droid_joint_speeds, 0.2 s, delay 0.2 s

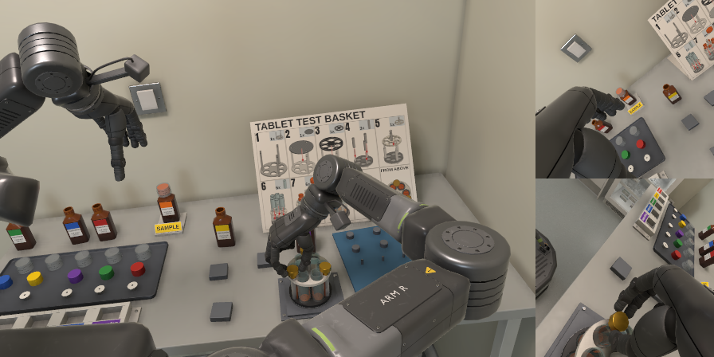R joints 86 58 -88 86 122 -74 -73, 459 -265 108, 0 0 -100, -10 99 0, 22, tips 15 28 124, 24 65 125, 6 65 125, -10 40 62, -22 39 55. L joints 112 12 -64 93 73 -112 74, 438 -12 407, 0 0 -100, -100 0 0, 96, tips 15 12 123, 21 -106 124, 4 -106 125, -13 -107 122, -28 -104 102. Torso joints 309. Base. Camera -198 -300 721, 85 8 -51, 2 -99 -11

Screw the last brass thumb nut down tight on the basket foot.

[0.02, 0.46, -0.08, 0.74, -0.63, 1.00, 1.73, 0.99, 0.007, 0.078, -0.035, -0.006, -0.038, -0.014, -0.003, -0.038, -0.017, -0.001, -0.001, -0.007, 0.002, 0.000, -0.009, 0.00, 0.00, 0.00, 0.00, 0.00, 0.00, 0.00, 0.00, 0.000, 0.000, 0.000, 0.000, 0.000, 0.000, 0.000, 0.000, 0.000, 0.000, 0.000, 0.000, 0.000, 0.000, 0.000, 0.000, 0.000, 0.000, 0.00]
